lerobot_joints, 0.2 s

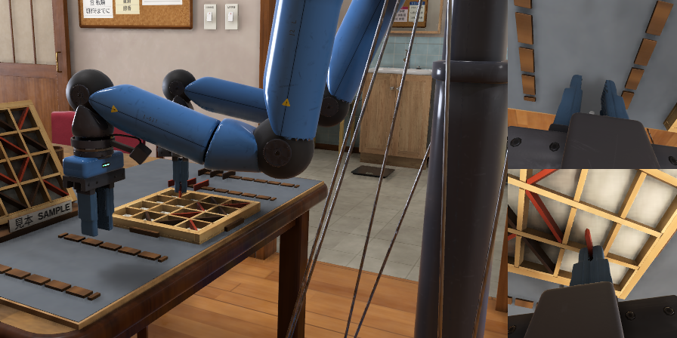R joints -26 15 87 0 -102 -95, 484 -18 784, 0 0 -100, 86 51 0, 4. L joints 17 0 109 0 -110 -16, 417 318 802, 0 0 -100, 1 -100 0, 26. Torso joints 652. Base. Camera -249 1004 1120, 46 -86 -23, -88 -47 1
{"right_j1.pos": -26.3, "right_j2.pos": 15.2, "right_j3.pos": 87.2, "right_j4.pos": -0.3, "right_j5.pos": -102.2, "right_j6.pos": -94.6, "right_grip.pos": 4, "left_j1.pos": 16.9, "left_j2.pos": 0.5, "left_j3.pos": 109.2, "left_j4.pos": 0.0, "left_j5.pos": -109.5, "left_j6.pos": -16.5, "left_grip.pos": 28, "t1.pos": 651.7, "forward.pos": 0.0, "left.pos": 0.0, "turn_left.pos": 0.0}

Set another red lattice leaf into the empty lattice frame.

{"right_j1.pos": -31.4, "right_j2.pos": 17.9, "right_j3.pos": 82.6, "right_j4.pos": 0.0, "right_j5.pos": -100.5, "right_j6.pos": -96.8, "right_grip.pos": 0, "left_j1.pos": 16.9, "left_j2.pos": 0.5, "left_j3.pos": 109.2, "left_j4.pos": 0.0, "left_j5.pos": -109.5, "left_j6.pos": -16.5, "left_grip.pos": 28, "t1.pos": 651.7, "forward.pos": 0.1, "left.pos": -0.1, "turn_left.pos": 0.0}
